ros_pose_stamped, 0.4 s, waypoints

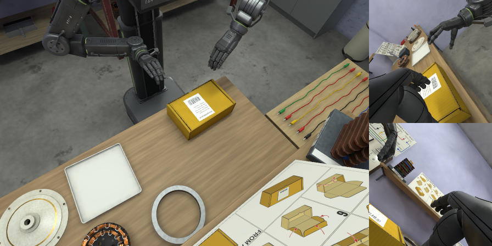R 340 -156 136, 86 -7 -50, 50 -4 87, 81, tips 12 -10 103, 18 89 104, 3 89 105, -10 90 103, -23 86 87. L 416 68 193, 5 0 -100, -12 99 0, 81, tips 13 10 103, 18 -89 104, 3 -90 105, -10 -90 102, -23 -87 85. Base. Camera 812 -419 778, -36 32 -88, 57 82 6
right_pose: {position: {x: 0.3397, y: -0.1559, z: 0.1365}, orientation: {x: 0.635, y: 0.589, z: 0.340, w: 0.368}}
right_gripper: {position: 0.0806}
right_thumb: {thumb_x: 0.0124, thumb_y: -0.0104, thumb_z: 0.1032}
right_index: {index_x: 0.0176, index_y: 0.0890, index_z: 0.1042}
right_middle: {middle_x: 0.0030, middle_y: 0.0895, middle_z: 0.1048}
right_ring: {ring_x: -0.0103, ring_y: 0.0902, ring_z: 0.1025}
right_little: {little_x: -0.0227, little_y: 0.0856, little_z: 0.0869}
left_pose: {position: {x: 0.4157, y: 0.0683, z: 0.1933}, orientation: {x: -0.062, y: 0.998, z: 0.000, w: 0.024}}
left_gripper: {position: 0.0806}
left_thumb: {thumb_x: 0.0127, thumb_y: 0.0104, thumb_z: 0.1032}
left_index: {index_x: 0.0179, index_y: -0.0889, index_z: 0.1041}
left_middle: {middle_x: 0.0033, middle_y: -0.0896, middle_z: 0.1055}
left_ring: {ring_x: -0.0102, ring_y: -0.0900, ring_z: 0.1025}
left_little: {little_x: -0.0232, little_y: -0.0875, little_z: 0.0854}
base: {forward: 0.0000, left: 0.0000, turn_left: 0.000}

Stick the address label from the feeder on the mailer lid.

finished: true
